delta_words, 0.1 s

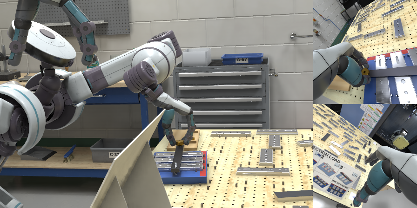R -191 78 904, 0 100 0, 98 0 -22, 119, tips 21 -14 152, 30 130 154, 6 130 155. L 51 448 1654, 0 100 1, -95 0 -30, 23, tips 22 -36 154, 34 -79 155, 9 -79 155. Camera 521, -1 19 98, 100 6 0

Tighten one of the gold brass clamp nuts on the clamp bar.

R right 0 tipaway 0t500500500i500500500m500500500 L left 1 cw 13 close 16t500485495i499506497m499507496
